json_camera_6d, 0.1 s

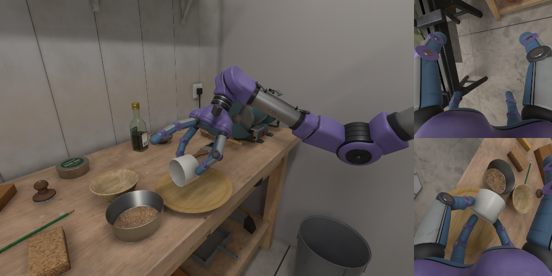R -44 74 581, -44 89 -13, -66 -23 72, 68, tips 0 -38 179, 140 0 161, -1 49 181, -32 0 179. L 55 161 -204, -44 86 27, 2 -29 96, 195, tips 0 110 179, 110 0 179, 0 -110 179, -110 0 179. Camera 402, 1 -92 -38
{"right": {"position": [-0.044, 0.074, 0.581], "rotation": [-0.605, -0.404, -0.686, -0.660, -0.227, 0.716], "gripper": 0.068, "thumb": [0.000, -0.038, 0.179], "index": [0.140, 0.000, 0.161], "middle": [-0.001, 0.049, 0.181], "ring": [-0.032, 0.000, 0.179]}, "left": {"position": [0.055, 0.161, -0.204], "rotation": [-0.899, -0.425, -0.108, 0.023, -0.291, 0.956], "gripper": 0.195, "thumb": [0.000, 0.110, 0.179], "index": [0.110, 0.000, 0.179], "middle": [0.000, -0.110, 0.179], "ring": [-0.110, 0.000, 0.179]}}

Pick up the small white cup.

{"right": {"position": [-0.052, 0.080, 0.558], "rotation": [-0.689, -0.442, -0.575, -0.533, -0.228, 0.815], "gripper": 0.053, "thumb": [0.000, -0.024, 0.174], "index": [0.140, 0.000, 0.160], "middle": [-0.001, 0.030, 0.175], "ring": [-0.032, 0.000, 0.178]}, "left": {"position": [0.055, 0.161, -0.204], "rotation": [-0.899, -0.425, -0.108, 0.023, -0.292, 0.956], "gripper": 0.195, "thumb": [0.000, 0.110, 0.179], "index": [0.110, 0.000, 0.179], "middle": [0.000, -0.110, 0.179], "ring": [-0.110, 0.000, 0.179]}}
